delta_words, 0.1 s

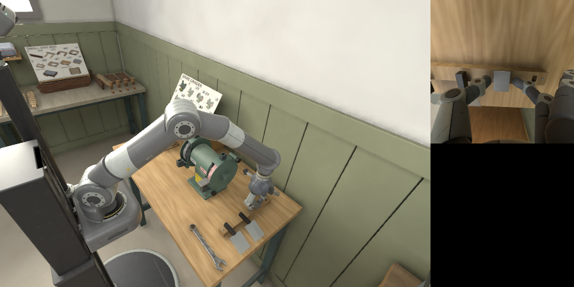R 238 821 671, 0 100 0, 77 0 63, 45, tips 0 -35 176, 30 122 159, 0 33 178, -30 122 159. Base. Camera 882, 3 58 81, 100 -5 0

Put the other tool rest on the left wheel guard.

R right 0 tipaway 0 close 1t500502500i500503497m500497500r500503497 B500500500
